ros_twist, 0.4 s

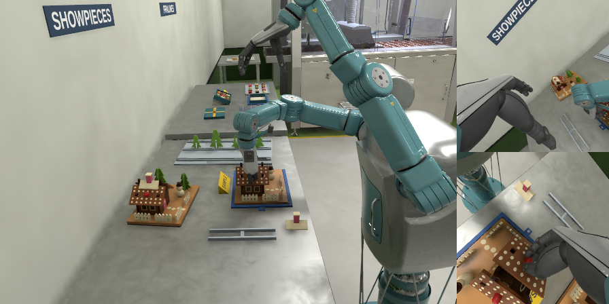R 539 -146 117, 0 -64 -77, 0 77 -64, 10, tips 15 34 124, 24 58 125, 7 60 125. L 496 9 525, 6 0 -100, -100 0 -6, 96, tips 15 12 123, 21 -106 124, 4 -106 125. Base. Camera 530 1039 711, 7 -92 -39, -100 -5 -6

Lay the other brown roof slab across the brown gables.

right_twist: {linear: {x: 0.000, y: -0.008, z: -0.006}, angular: {x: -0.01, y: 0.01, z: 0.02}}
right_gripper: {position: 0.000}
right_thumb: {thumb_x: 0.000, thumb_y: 0.000, thumb_z: 0.000}
right_index: {index_x: 0.000, index_y: 0.000, index_z: 0.000}
right_middle: {middle_x: 0.000, middle_y: 0.000, middle_z: 0.000}
left_twist: {linear: {x: 0.000, y: 0.000, z: 0.000}, angular: {x: 0.00, y: 0.00, z: 0.00}}
left_gripper: {position: 0.096}
left_thumb: {thumb_x: 0.000, thumb_y: 0.000, thumb_z: 0.000}
left_index: {index_x: 0.000, index_y: 0.000, index_z: 0.000}
left_middle: {middle_x: 0.000, middle_y: 0.000, middle_z: 0.000}
cmd_vel: {linear: {x: 0.000, y: 0.000}, angular: {z: 0.000}}
